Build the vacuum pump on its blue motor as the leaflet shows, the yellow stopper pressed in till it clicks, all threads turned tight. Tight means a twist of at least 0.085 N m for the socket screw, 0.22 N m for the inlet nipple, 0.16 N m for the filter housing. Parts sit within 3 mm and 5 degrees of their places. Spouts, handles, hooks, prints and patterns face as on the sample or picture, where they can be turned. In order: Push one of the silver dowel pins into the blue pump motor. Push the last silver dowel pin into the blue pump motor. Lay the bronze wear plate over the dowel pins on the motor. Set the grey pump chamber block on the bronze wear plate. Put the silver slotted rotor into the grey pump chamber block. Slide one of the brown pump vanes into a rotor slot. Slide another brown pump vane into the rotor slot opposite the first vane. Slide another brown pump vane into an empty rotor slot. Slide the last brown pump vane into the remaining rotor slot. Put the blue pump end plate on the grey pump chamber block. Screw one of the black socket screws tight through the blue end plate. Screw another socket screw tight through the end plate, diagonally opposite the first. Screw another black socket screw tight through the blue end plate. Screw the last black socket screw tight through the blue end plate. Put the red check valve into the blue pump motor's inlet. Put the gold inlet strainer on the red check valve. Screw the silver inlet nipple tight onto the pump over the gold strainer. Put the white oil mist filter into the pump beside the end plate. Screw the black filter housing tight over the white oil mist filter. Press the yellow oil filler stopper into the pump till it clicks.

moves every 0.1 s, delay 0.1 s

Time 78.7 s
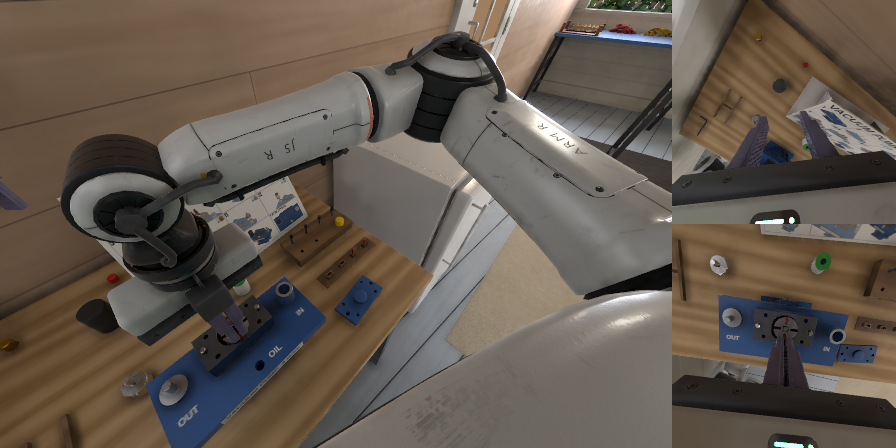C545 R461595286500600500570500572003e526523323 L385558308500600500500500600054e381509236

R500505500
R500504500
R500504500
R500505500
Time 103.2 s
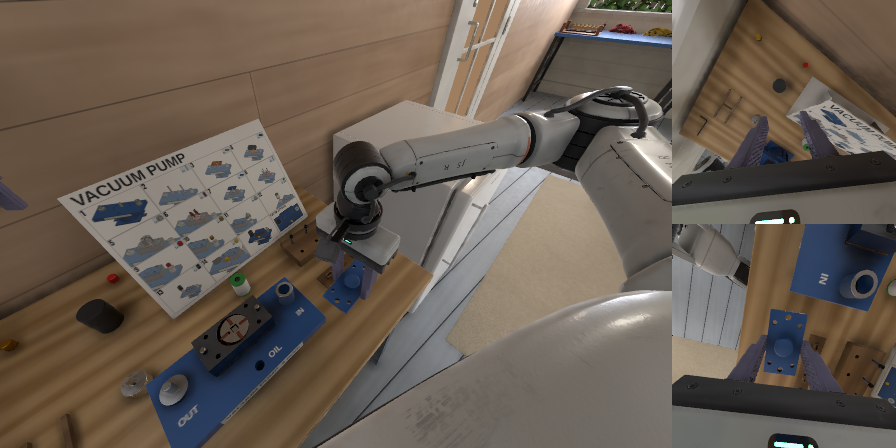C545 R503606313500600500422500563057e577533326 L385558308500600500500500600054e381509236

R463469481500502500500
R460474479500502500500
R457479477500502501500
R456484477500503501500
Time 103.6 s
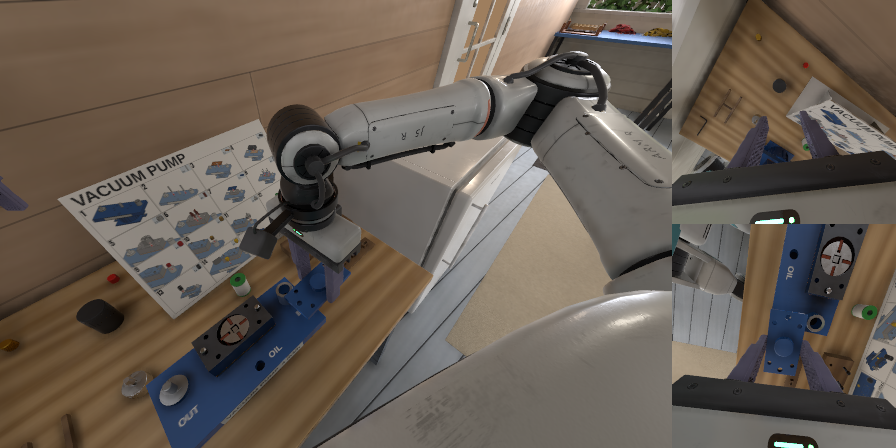C545 R488596306501600500424500565057e562528328 L385558308500600500500500600054e381510236

R455489476
R454493476500502501500
R456497477500502501500
R461502480500502501500
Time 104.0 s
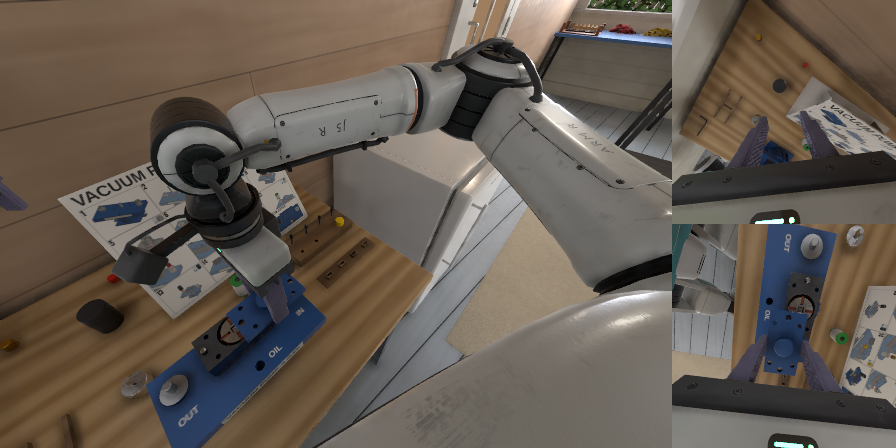C545 R466592294501600500427500568057e534524325 L385559308500600500500500600054e381510236

R470506484500502501500
R481509490
R490508495
hold
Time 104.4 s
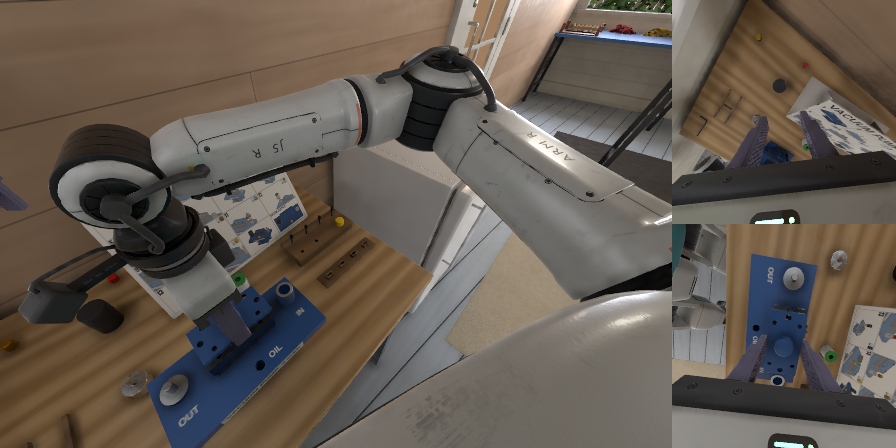C545 R457595289500600500428500569057e524526322 L385558308500600500500500600054e381510236

R499500500
hold
hold
R500501500
R501502500
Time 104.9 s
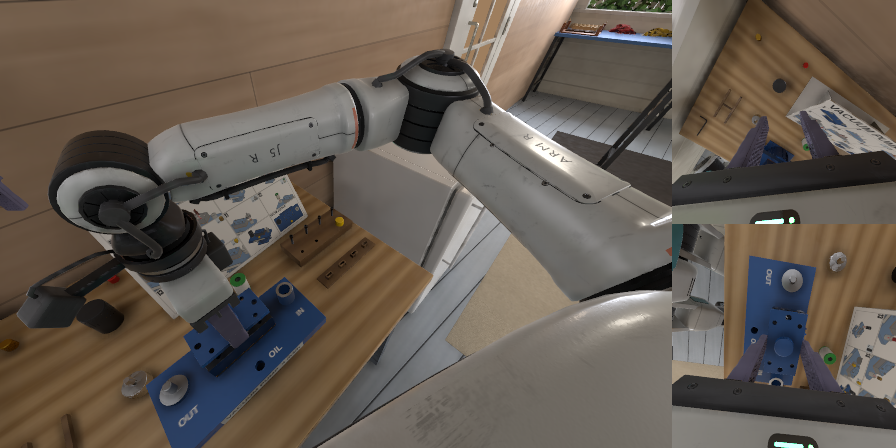C545 R456595289500600500428500569057e524526322 L385558308500600500500500600054e381510236

R501504500
R500504500
R500504499
R500504499
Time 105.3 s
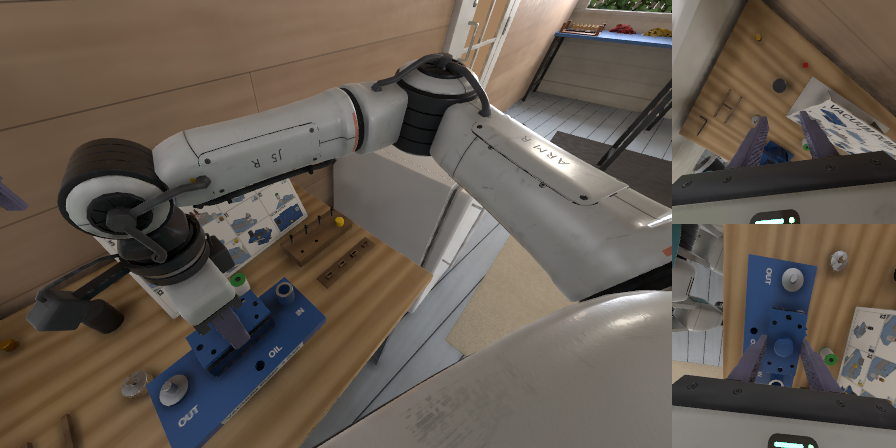C545 R457597289500600500428500569057e524527322 L385558308500600500500500600054e381510236

R500504500
R500504500
R500505500e500500500
R500505500e500499500
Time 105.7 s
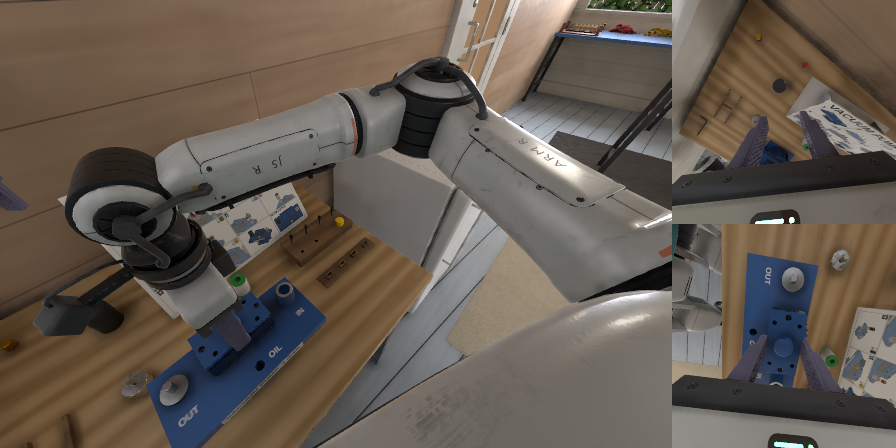C545 R457599289500600501428499569057e524527322 L385558308500600500500500600054e381510236

R500504500
hold
hold
R500500500
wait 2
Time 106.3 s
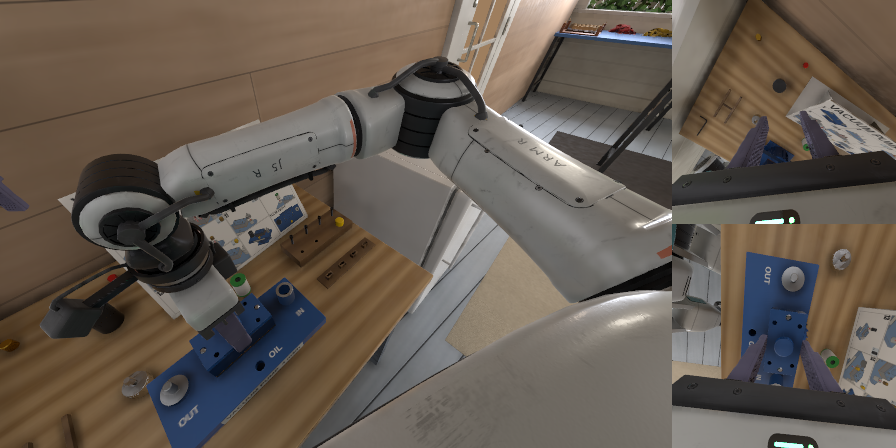C545 R457600289500600500428500569057e524527322 L385559308500600500500500600054e381510236

hold
hold
hold
hold
hold
R500500500500500500511
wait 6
R500494501
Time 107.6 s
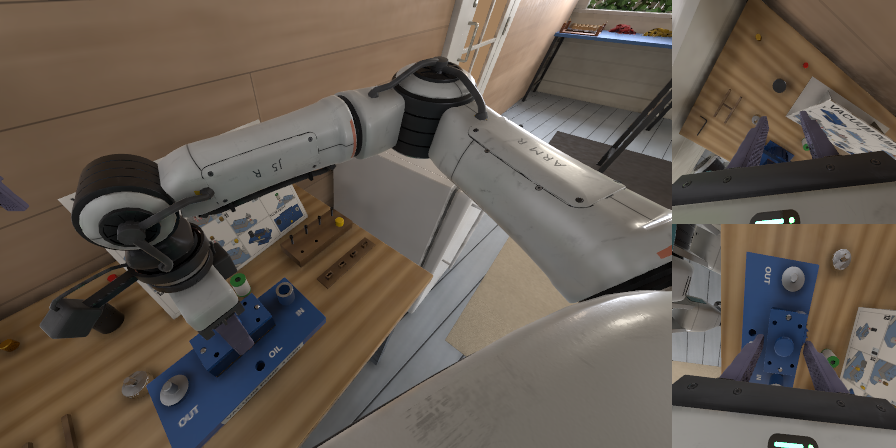C545 R457600289500600500428500569068e524527322 L385559308500600500500500600054e381510236

R501485503500499500500
R503479512500496500500
R505479524499492500500
R506484536499488500500
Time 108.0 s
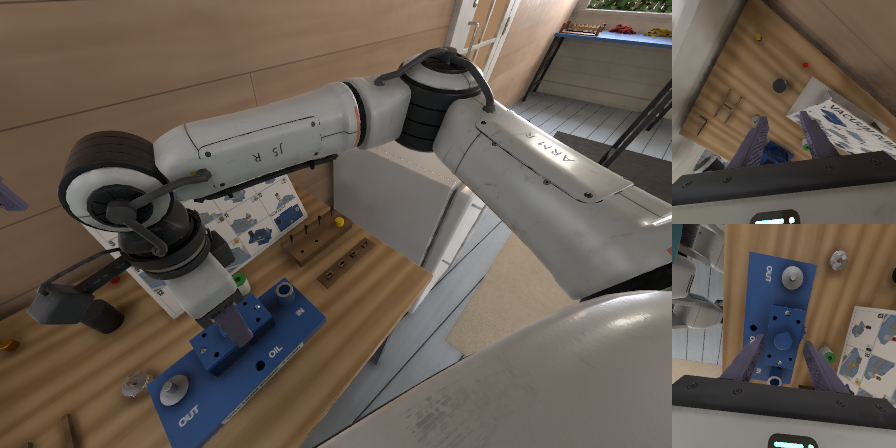C545 R457593293500600500425500566068e528524323 L385559308500600500500500600054e381510236

R508491544500485500500
R509499548501483499500
R509504549500483500500
R509508549500483500500
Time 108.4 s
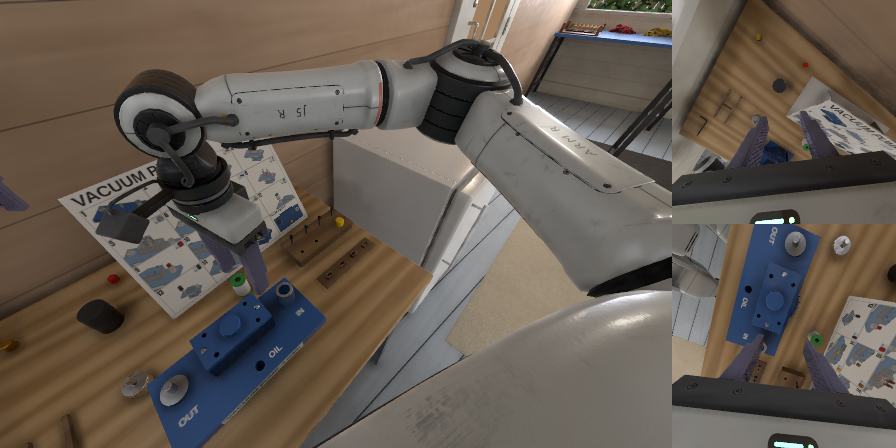C545 R461590312500600500412500547068e536526326 L385559308500600500500500600054e381510236

R510511549501484500500
R509515548501484500500
R508517547501484500500
R508520545501484500500
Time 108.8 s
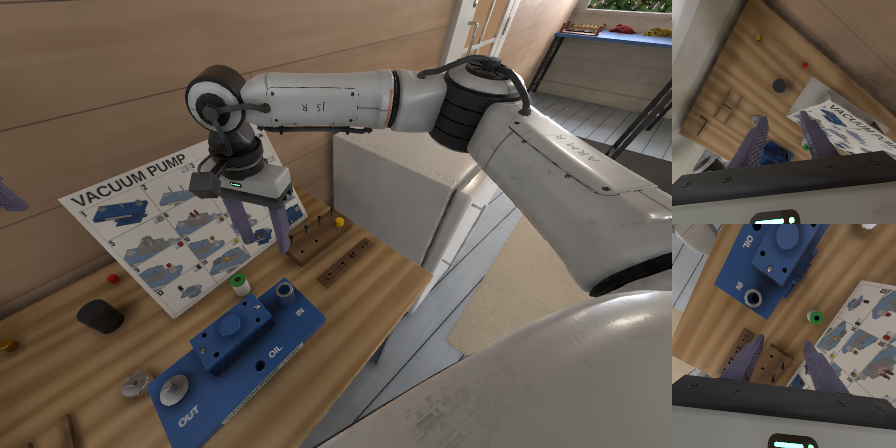C545 R465596333500600499403500525068e540530328 L385559308500600500500500600054e381510236

R508522544501484500500
R507525538501487500500
R506526531501489500500
R503524521501492500500
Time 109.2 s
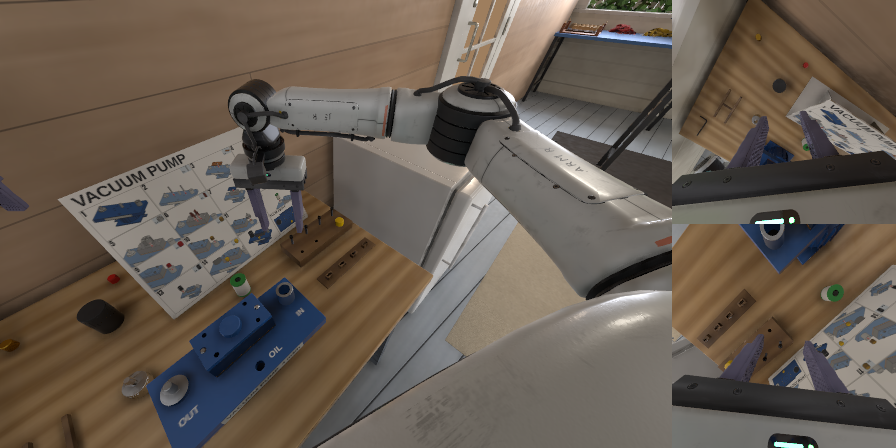C545 R468604349500600499400500506068e540535328 L385559308500600500500500600054e381510236

R501519511
R500512504501499500500
hold
hold
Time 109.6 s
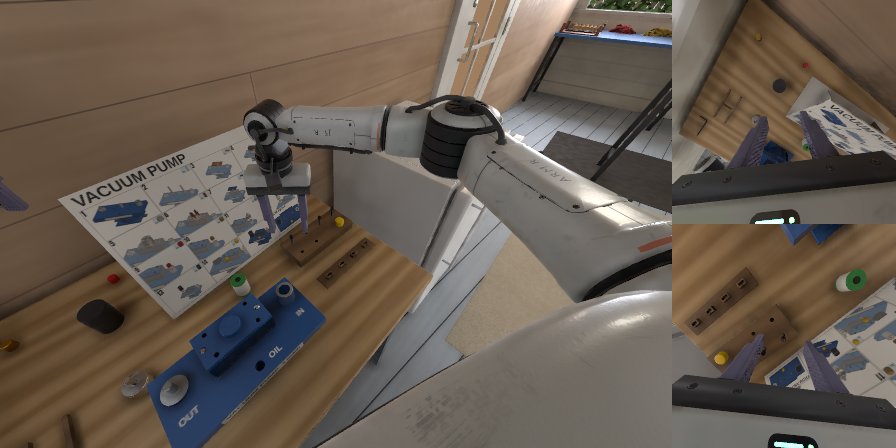C545 R469613355500600500400500498068e539539328 L385559308500600500500500600054e381510236

R500500500
R500500500500500500460
R500505500500500500460
R501512500499500500460
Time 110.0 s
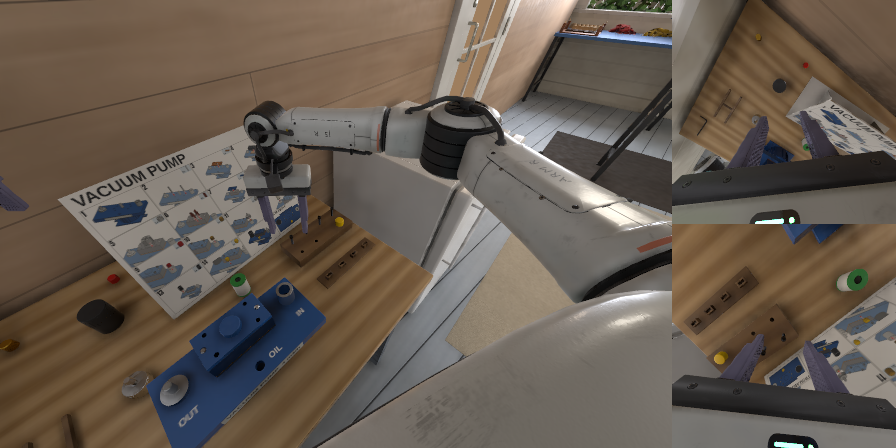C545 R469613355500600500400500498068e539539328 L385559308500600500500500600054e381510236

R501516500
R500514500500500501460
R500509499501500501477
R500504500500500500500
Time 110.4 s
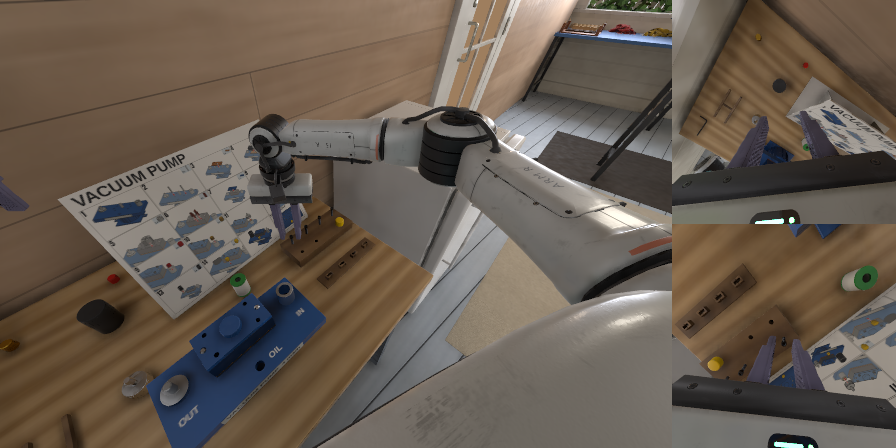C545 R470619355500600500400500498028e539542327 L385559308500600500500500600054e381510236

hold
hold
hold
hold
R500499500500500500478
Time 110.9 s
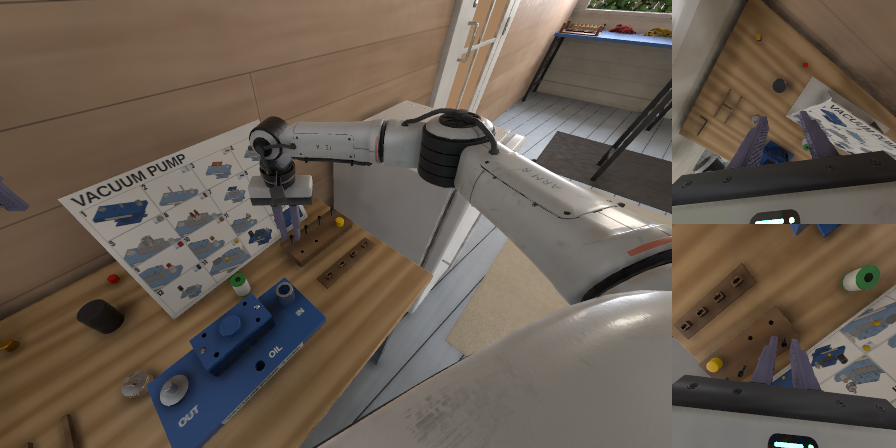C545 R470620355500600499400500498022e539542327 L385559308500600500500500600054e381510236

hold
R500500500
hold
R500498500
R500490500
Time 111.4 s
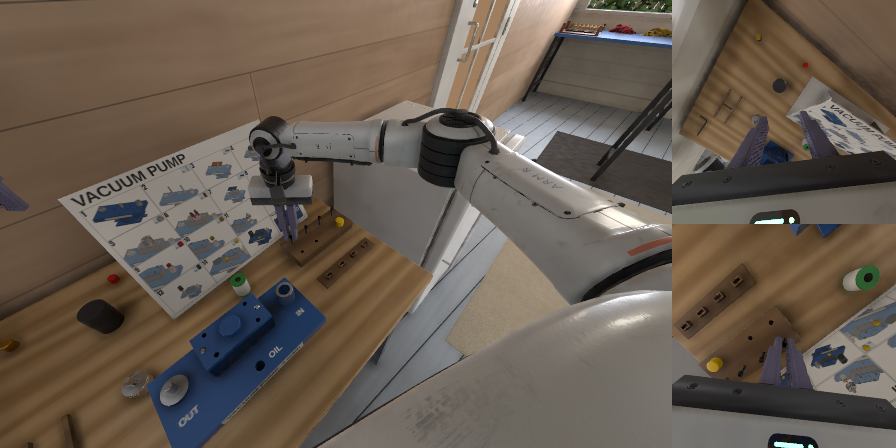C545 R470619355500600499400500498008e539542327 L385559308500600500500500600054e381510236

R500480500
R500475499500499500500
R499472496500497500500
R496466489500493500500
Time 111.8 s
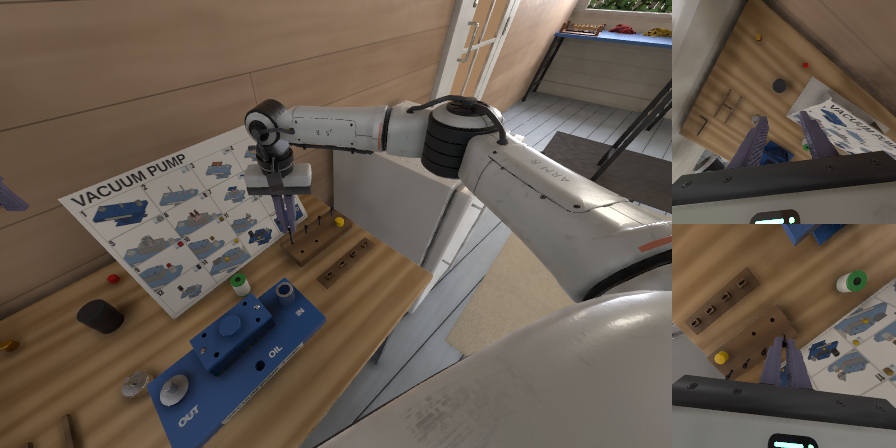C545 R470611355500600500400500497008e539539328 L385559308500600500500500600054e381510236

R494461480500487500500
R491462469500480499500
R488467461500475499500
R485472456499472500500
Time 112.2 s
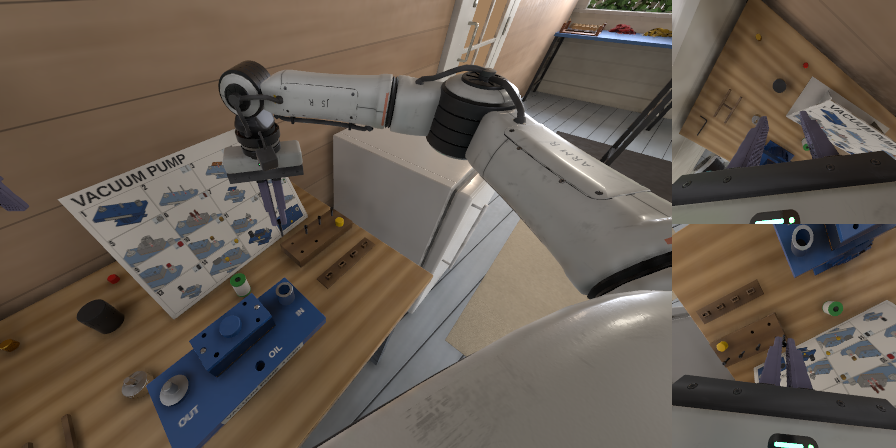C545 R465593342500600501405500469008e539529327 L385559308500600500500500600054e381510236

R485477454499470500500
R485482452500469500500
R484485451500468500500e483490494
R484488449499467500500e479489492
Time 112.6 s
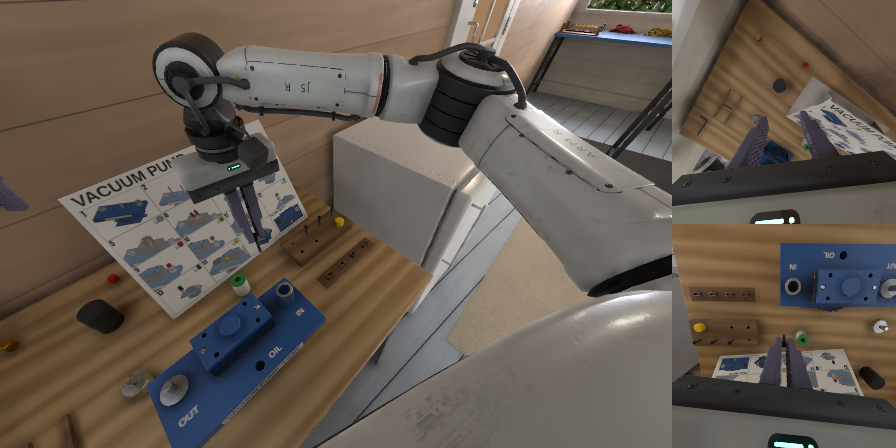C545 R459585324500600501425500434008e535526326 L385559308500600500500500600054e381510236

R484490449499467500500e477493491
R484493449500467500500
R484496450500468500500
R485500454499470500500
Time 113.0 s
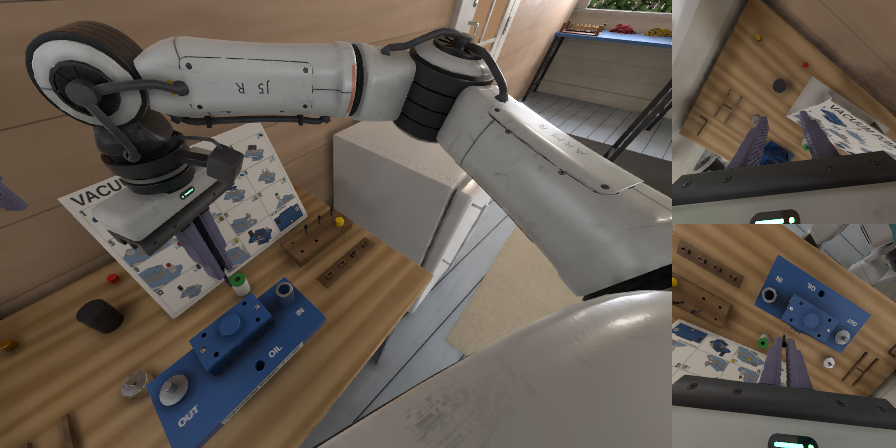C545 R452581302500600501466501406008e526522322 L385558308500600500500500600054e381510236

R487504461499474500500
R490507472499482500500
R494508483500489500500
R497505493
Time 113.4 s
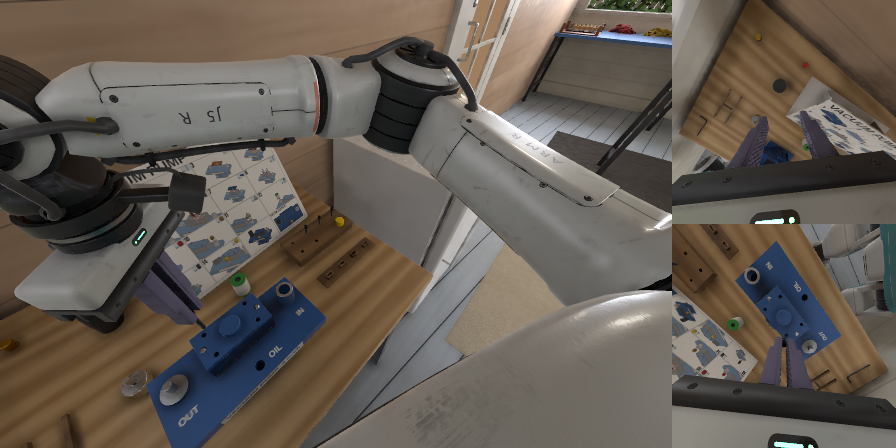C545 R447583287500600500501500400008e515524317 L385558308500600500500500600054e381510236

R500502498
hold
hold
hold
R500502501
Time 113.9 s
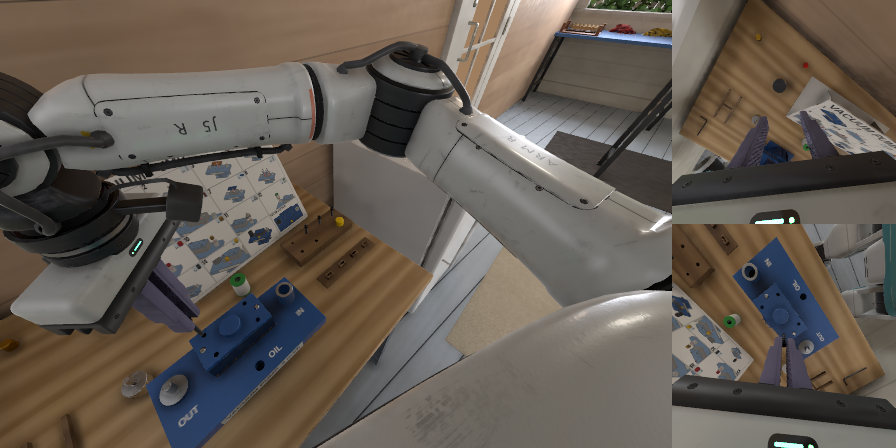C545 R447584286500600500502500400008e515524317 L385558308500600500500500600054e381510236

R500504501
R500506501
R500506500
R500505500
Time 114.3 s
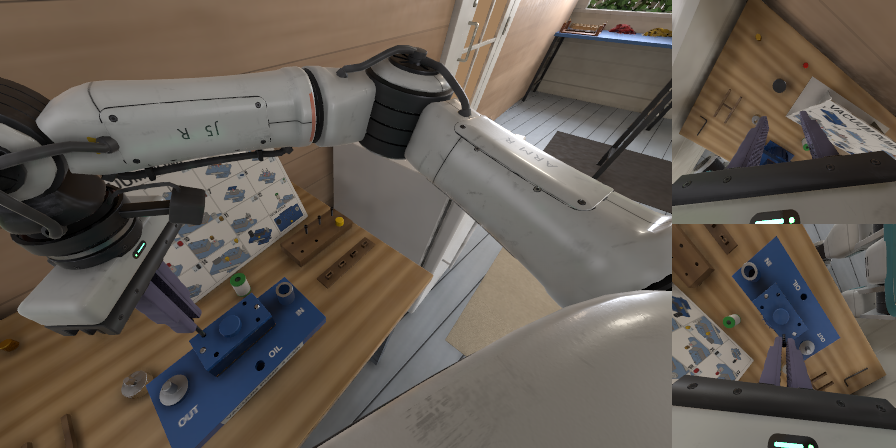C545 R447586286500600500502500400008e515525317 L385558308500600500500500600054e381510236

R500505500
R500505500
R500505500
R500505500
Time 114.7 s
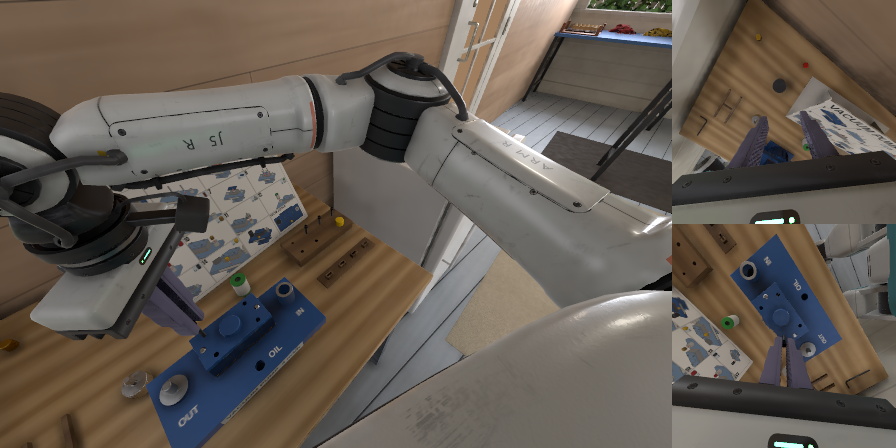C545 R447588286500600500502500400008e515526317 L385558308500600500500500600054e381510236

R500505500
R500505500
R500505500
R500505500
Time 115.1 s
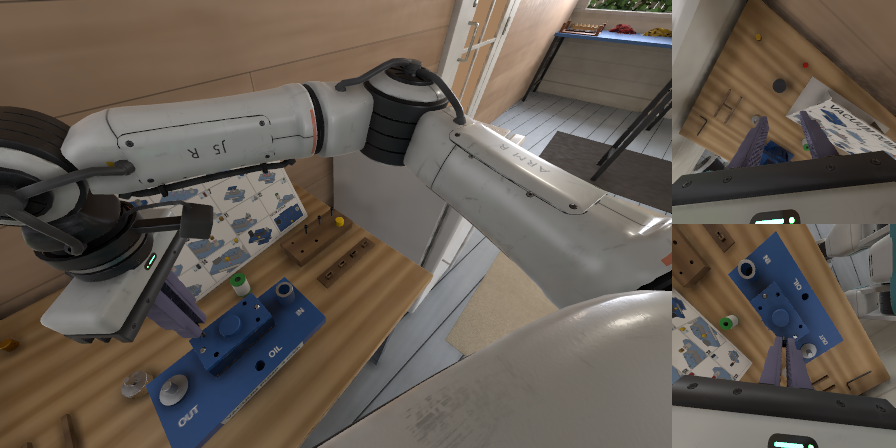C545 R447590286500600500502500400008e515527318 L385558308500600500500500600054e381510236

R500505500
R500506500
R500506500
R499505500
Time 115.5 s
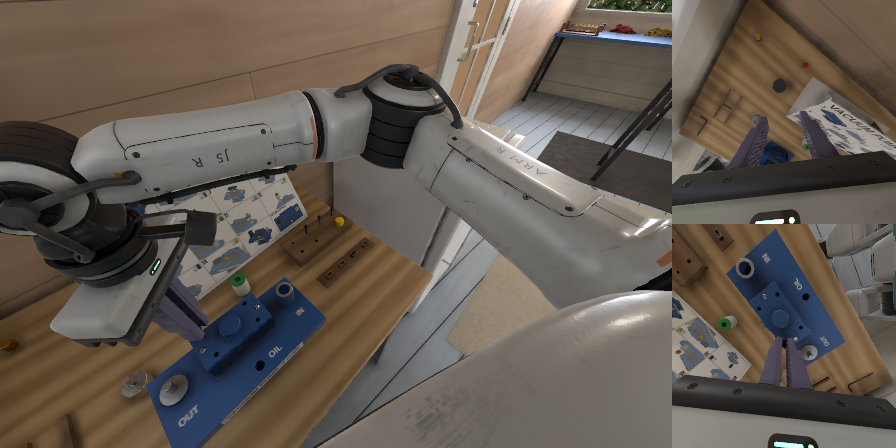C545 R447592286500600500502500400008e515528318 L385558308500600500500500600054e381510236

R499505500
R500505500
R500505500
R500505500
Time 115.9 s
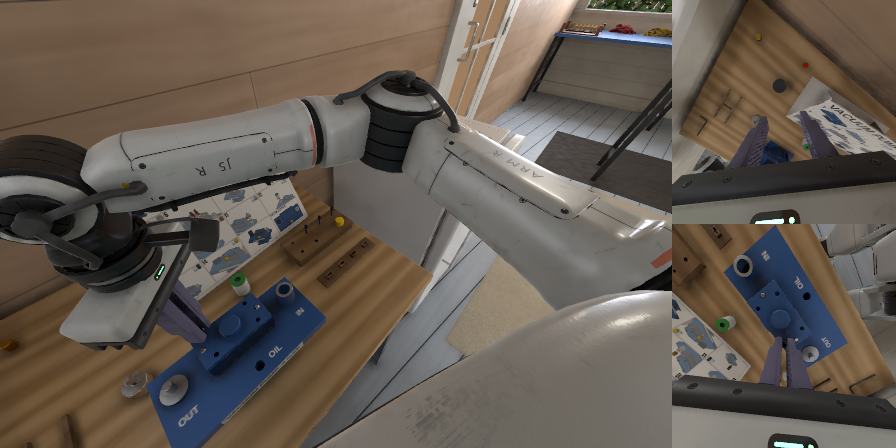C545 R447595286500600500502500400008e515530318 L385558308500600500500500600054e381510236

R500505500
R500505500
R500505500
hold
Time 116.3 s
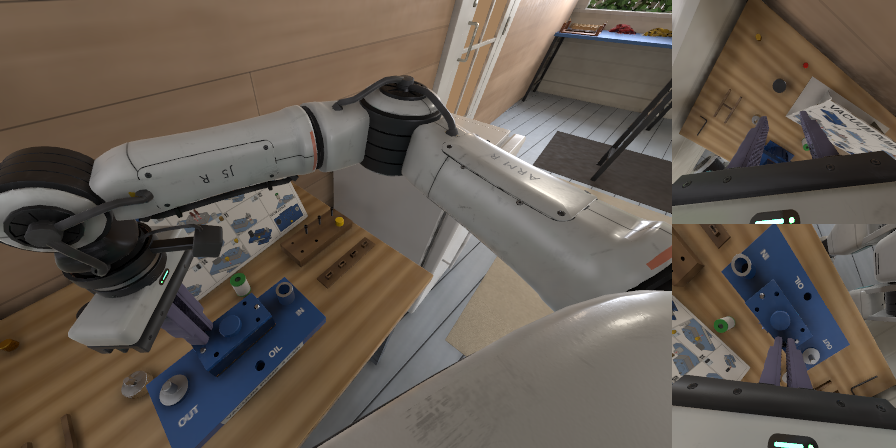C545 R447597286500600500501500400008e515531318 L385558308500600500500500600054e381510236

R500500500
hold
hold
hold
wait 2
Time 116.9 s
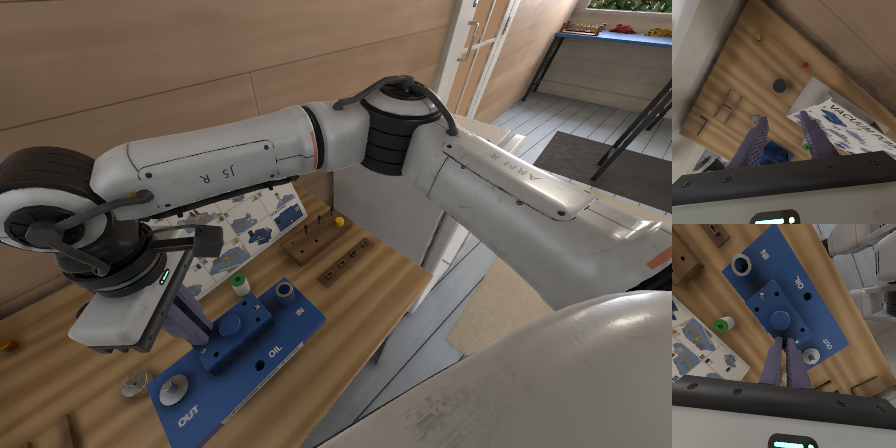C545 R447597286500600500501500400008e515530318 L385558308500600500500500600054e381510236

R500500500500523500500
R500500500500547501500
R500500500500556500500
R500500500500557500500
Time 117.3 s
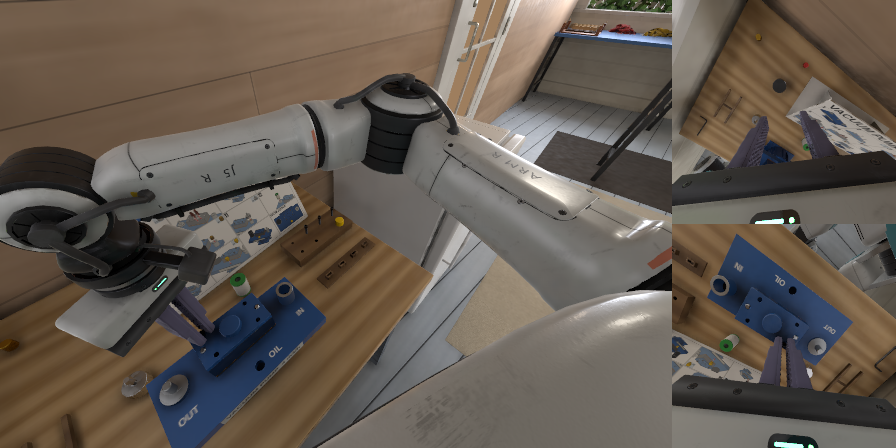C545 R447597286500600500458500409008e515530318 L385558308500600500500500600054e381510236

R500500500500557500500
R500500500500557500500
R500500500500557500500
R500500501500557501500
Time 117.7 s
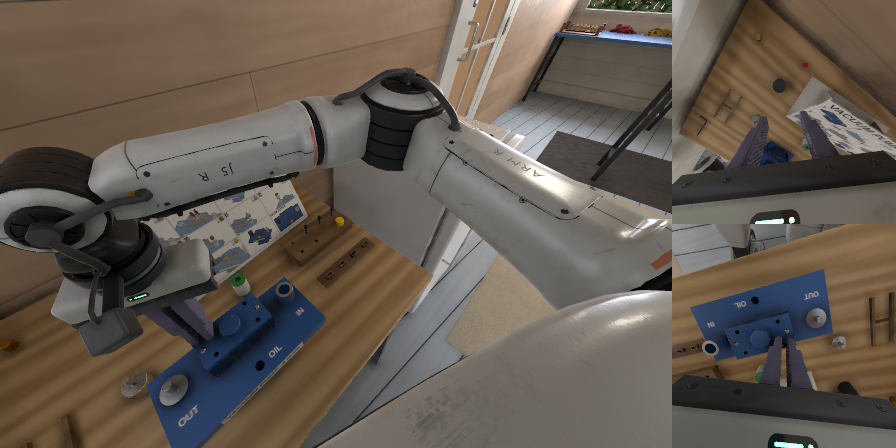C545 R447597286500600500402500482008e515528318 L385558308500600500500500600054e381510236

R500500501500557501500
R500500501500557500500
R500500500500557500500
R500500500500557500500
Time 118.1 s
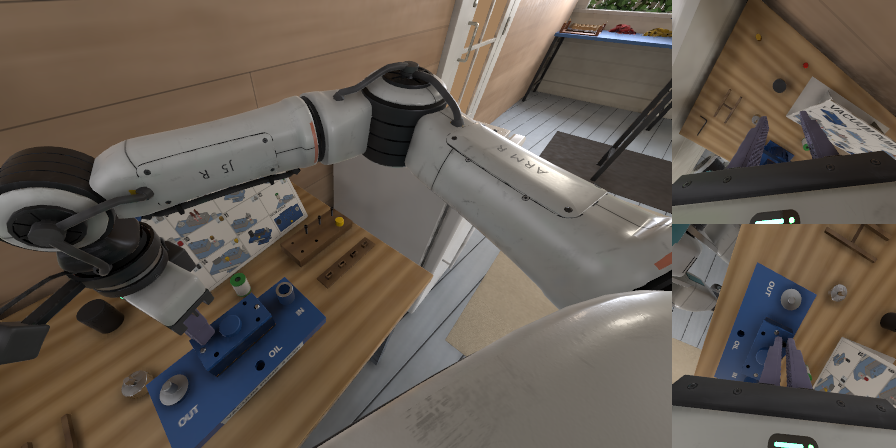C545 R447597286500600500416500554008e515527318 L385558308500600500500500600054e381510236

R500500500500557500500
R500500500500557500500
R500500500500557500500
R500500500500557500500e501491499
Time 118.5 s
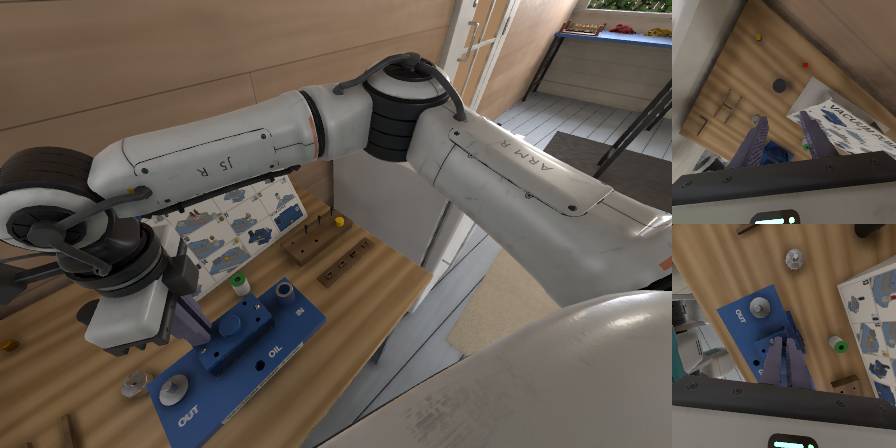C545 R447597286500600500496500600008e515525317 L385558308500600500500500600054e381510236

R500500500500557500500
R500500500500557500500
R500500500500557500500
R500500500500557500500
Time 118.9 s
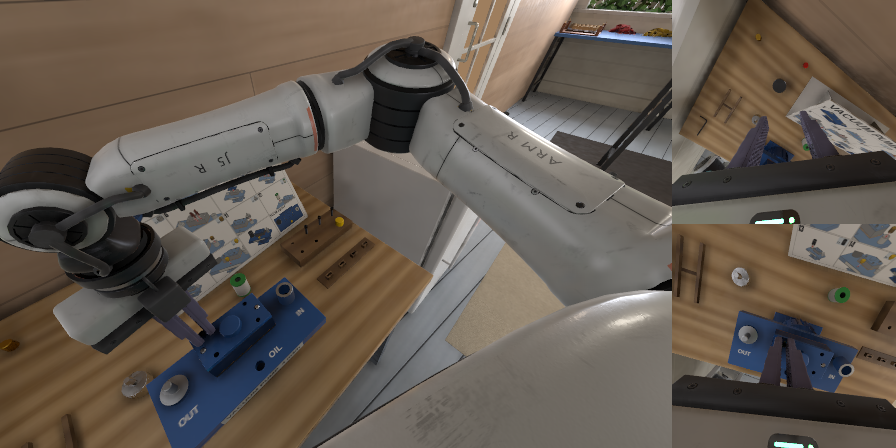C545 R447597286500600500573500569008e515522317 L385559308500600500500500600054e381510236

R500500500500557500500
R500500500500557500500
R500500500500557500500
R500500500500557500500
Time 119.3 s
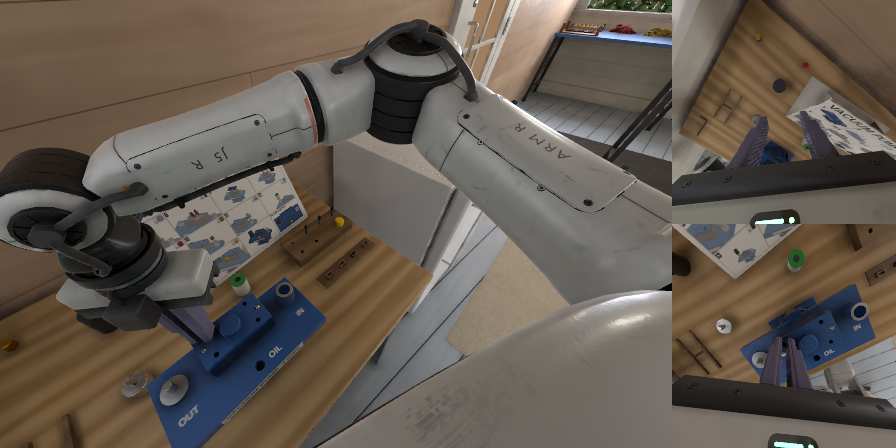C545 R447597286500600500600500501008e515519316 L385559308500600500500500600054e381510236

R500500500500556500500
R500500500500553500500
R500500500500533500500
R500500500500512500500
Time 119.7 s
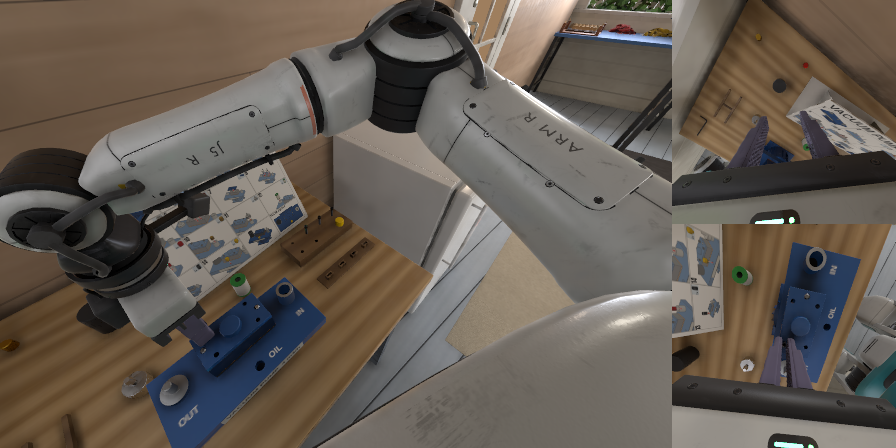C545 R447597286500600500570500428008e515515315 L385559308500600500500500600054e381510236

hold
hold
R500500500500500500510
R500500500500500500509
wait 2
